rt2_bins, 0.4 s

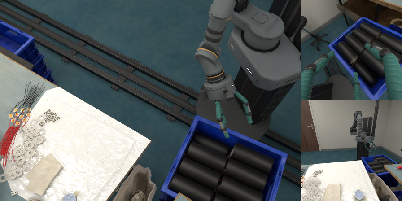R 297 261 783, -15 68 -72, 82 49 30, 107. Base. Camera 754 576 1782, -18 -46 -87, -93 37 0

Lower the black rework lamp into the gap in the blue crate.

0 128 128 136 126 128 129 31 128 128 128
